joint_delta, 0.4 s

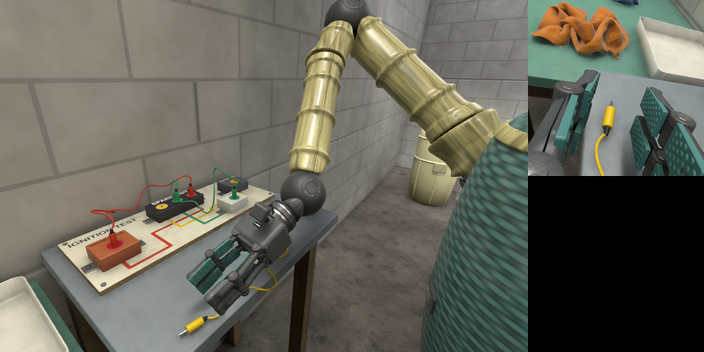R joints 135 22 44 142 -15 32 136, 523 137 905, 36 82 -44, 91 -40 0, 42. Torso joints 475. Camera 316 399 1221, 39 -85 -36, -91 -42 2

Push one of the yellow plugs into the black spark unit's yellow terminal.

R482492500499498519494500
